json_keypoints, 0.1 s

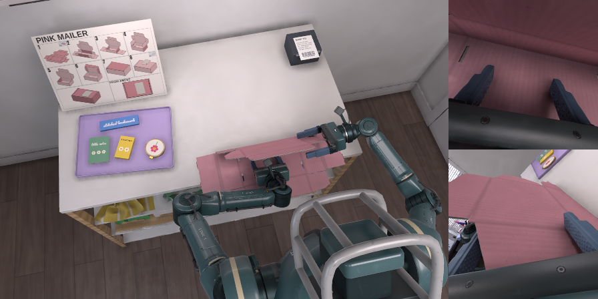R 469 -116 929, 0 98 -18, 85 -9 -52, 110. L 490 9 818, 84 -2 -54, -2 -100 0, 80. Base. Camera 24 242 2032, 40 -7 -91, -22 -98 -2
{"right": {"points": [469.2, -233.6, 949.9, 413.6, -109.6, 962.4, 523.9, -121.5, 894.6]}, "left": {"points": [389.0, 11.3, 882.8, 488.8, -40.7, 817.6, 490.6, 59.5, 817.5]}, "base": [0.0, 0.0, 0.000]}

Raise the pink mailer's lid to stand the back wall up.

{"right": {"points": [447.1, -230.2, 941.1, 389.0, -106.7, 940.1, 504.7, -121.2, 882.6]}, "left": {"points": [390.0, 12.8, 874.3, 487.5, -38.7, 805.2, 489.1, 61.5, 805.5]}, "base": [0.0, -0.1, 0.000]}
